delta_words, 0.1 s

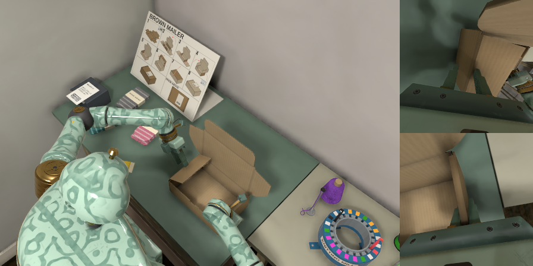R 132 1223 566, 36 86 36, 71 0 -71, 11. L -69 1158 762, 35 87 -35, 62 -49 -61, 36. Base. Camera 1258, 0 79 62, 100 0 0

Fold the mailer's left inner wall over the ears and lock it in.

R right 2 down 9 away 1 tipaway 1 tipright 2 close 3 L right 16 down 2 near 15 open 1 B500500500
